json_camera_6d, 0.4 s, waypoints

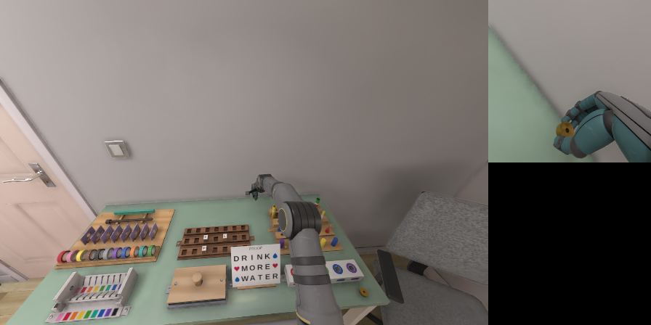R 60 189 899, 0 85 53, -19 -52 83, 19, tips 12 24 104, 18 55 106, 3 56 105. Base. Camera 723, 0 -85 -53
{"arm": {"position": [0.060, 0.189, 0.899], "rotation": [-0.982, 0.101, -0.162, -0.191, -0.517, 0.834], "gripper": 0.019, "thumb": [0.012, 0.024, 0.104], "index": [0.018, 0.055, 0.106], "middle": [0.003, 0.056, 0.105]}, "base": [0.000, 0.000, 0.000]}

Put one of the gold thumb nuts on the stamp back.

{"arm": {"position": [-0.010, 0.220, 0.812], "rotation": [-0.591, 0.427, -0.684, -0.807, -0.315, 0.501], "gripper": 0.005, "thumb": [0.014, 0.041, 0.099], "index": [0.017, 0.043, 0.102], "middle": [0.004, 0.051, 0.103]}, "base": [0.000, 0.000, 0.001]}
